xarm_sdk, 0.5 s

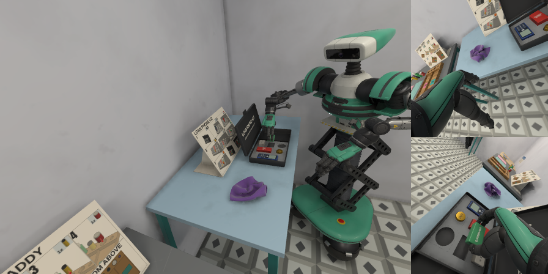R 441 -140 99, 0 1 -100, 67 74 1, 50, tips 15 13 124, 24 78 125, 6 78 125, -10 43 56, -22 42 51. L 449 296 134, 0 1 -100, -91 41 0, 96, tips 15 12 123, 21 -106 124, 4 -106 125, -13 -107 122, -28 -104 102. Base. Camera 1069 761 669, -21 -87 -44, -94 29 -15
right.set_servo_cartesian([441.1, -139.7, 98.8, 179.5, -0.2, 137.9])
right.set_gripper_position(445)
right.move_thumb(15.0, 12.8, 124.4)
right.move_index(23.6, 78.0, 125.5)
right.move_middle(6.1, 78.3, 125.4)
right.move_ring(-9.8, 42.5, 55.8)
right.move_little(-22.0, 42.0, 50.7)
left.set_servo_cartesian([448.6, 295.7, 134.5, 179.8, 0.5, -114.2])
left.set_gripper_position(850)
left.move_thumb(15.0, 12.0, 123.1)
left.move_index(21.1, -105.7, 124.2)
left.move_middle(4.0, -106.2, 125.3)
left.move_ring(-12.5, -106.9, 121.6)
left.move_little(-28.1, -104.4, 102.2)
base.move(0.0, 0.0, 0.0)

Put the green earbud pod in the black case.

right.set_servo_cartesian([427.6, -160.4, 56.0, 180.1, -0.6, 134.9])
right.set_gripper_position(312)
right.move_thumb(17.0, 40.7, 119.3)
right.move_index(22.4, 63.9, 123.4)
right.move_middle(5.8, 65.3, 122.3)
right.move_ring(-10.0, 42.0, 56.2)
right.move_little(-21.5, 41.4, 51.0)
left.set_servo_cartesian([448.9, 296.1, 134.1, 179.8, 0.5, -114.2])
base.move(0.1, -0.1, 0.0)
